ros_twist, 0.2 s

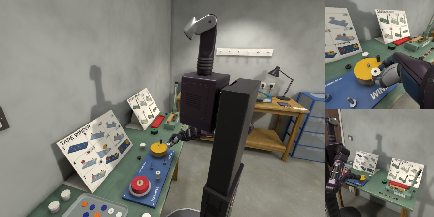R 252 -63 98, 37 54 -76, 83 -56 0, 6, tips 16 25 104, 16 49 106, 6 38 53, -8 35 47, -18 35 43. Base. Camera -209 622 686, 56 -74 -38, -80 -60 1

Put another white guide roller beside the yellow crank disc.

twist: {linear: {x: -0.064, y: 0.187, z: 0.020}, angular: {x: -0.01, y: -0.04, z: 0.37}}
gripper: {position: 0.000}
thumb: {thumb_x: 0.000, thumb_y: 0.000, thumb_z: 0.000}
index: {index_x: 0.000, index_y: 0.000, index_z: 0.000}
middle: {middle_x: 0.000, middle_y: 0.000, middle_z: 0.000}
ring: {ring_x: 0.000, ring_y: 0.000, ring_z: 0.000}
little: {little_x: 0.000, little_y: 0.000, little_z: 0.000}
cmd_vel: {linear: {x: 0.000, y: 0.000}, angular: {z: 0.00}}
